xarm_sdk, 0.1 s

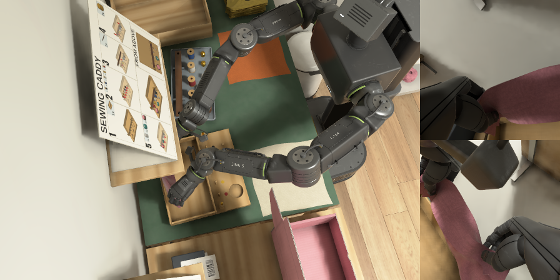R 744 83 107, 35 11 -93, 89 28 37, 0, tips 14 37 102, 18 50 105, 3 50 105, -11 46 103, -23 47 92. L 747 240 100, 30 14 -94, -86 -40 -33, 0, tips 14 -36 102, 17 -49 105, 4 -47 105, -10 -43 102, -23 -45 92. Base. Camera 674 594 1458, -7 -35 -93, -95 30 -4
right.set_servo_cartesian([744.1, 83.1, 106.6, 158.6, -0.2, 107.5])
right.set_gripper_position(1)
right.move_thumb(13.8, 37.4, 102.2)
right.move_index(18.0, 50.4, 104.6)
right.move_middle(3.0, 49.7, 105.1)
right.move_ring(-10.8, 45.8, 102.6)
right.move_little(-23.3, 47.5, 91.9)
left.set_servo_cartesian([747.2, 240.5, 100.5, -160.6, 0.1, -65.2])
left.set_gripper_position(0)
left.move_thumb(13.7, -36.1, 102.4)
left.move_index(17.0, -48.7, 104.6)
left.move_middle(3.6, -46.7, 104.7)
left.move_ring(-10.0, -43.4, 102.4)
left.move_little(-23.2, -44.9, 91.8)
base.move(0.0, 0.0, 0.0)

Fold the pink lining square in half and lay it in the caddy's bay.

right.set_servo_cartesian([748.4, 83.2, 91.6, 158.7, -0.2, 107.0])
right.set_gripper_position(0)
right.move_thumb(13.8, 42.0, 100.2)
right.move_index(17.6, 46.0, 103.2)
right.move_middle(3.1, 47.5, 104.2)
right.move_ring(-10.8, 46.1, 102.6)
right.move_little(-23.2, 48.0, 91.9)
left.set_servo_cartesian([751.6, 240.9, 86.3, -160.9, -0.3, -65.2])
left.move_thumb(13.9, -40.7, 101.0)
left.move_index(16.8, -43.9, 102.8)
left.move_middle(3.7, -44.4, 103.7)
left.move_ring(-10.0, -44.2, 102.3)
left.move_little(-23.1, -45.5, 91.8)
base.move(-0.1, 0.0, 0.0)
